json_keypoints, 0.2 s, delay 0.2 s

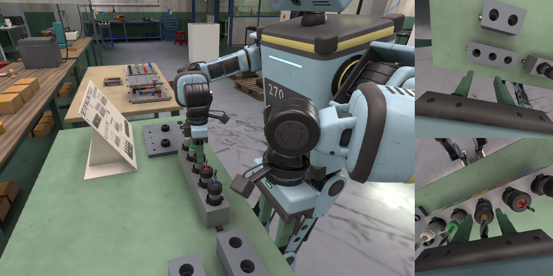R 398 1 975, -2 1 -100, 17 99 0, 51. L 378 401 1058, 0 0 -100, -1 -100 0, 46. Base. Camera 592 655 1413, -28 -83 -48, -95 32 1
{"right": {"points": [400.9, 0.0, 1095.2, 392.0, -34.4, 975.2, 404.0, 36.0, 975.4]}, "left": {"points": [378.0, 401.0, 1177.6, 377.5, 368.0, 1057.6, 378.2, 434.3, 1057.6]}, "base": [0.0, 0.0, 0.000]}

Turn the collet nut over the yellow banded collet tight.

{"right": {"points": [401.8, 1.8, 1095.3, 421.9, -25.7, 974.8, 374.5, 27.7, 975.9]}, "left": {"points": [377.8, 400.9, 1177.5, 377.4, 367.9, 1057.5, 378.2, 434.2, 1057.6]}, "base": [-0.1, 0.1, 0.000]}
